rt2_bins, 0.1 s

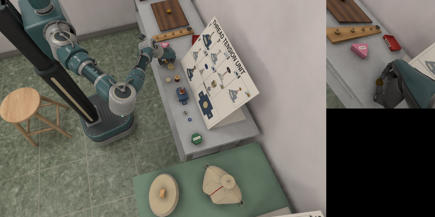R 493 -214 803, 0 1 -100, 99 13 0, 9, tips 18 30 107, 18 62 108, 7 45 63, -10 43 56, -22 42 51. Base. Camera 194 -883 1690, 16 42 -89, 90 -43 -5

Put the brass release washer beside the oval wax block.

0 128 128 128 128 128 128 255 128 128 128 128 128 128 128 128 128 128 128 128 128 128 128 128 128 128
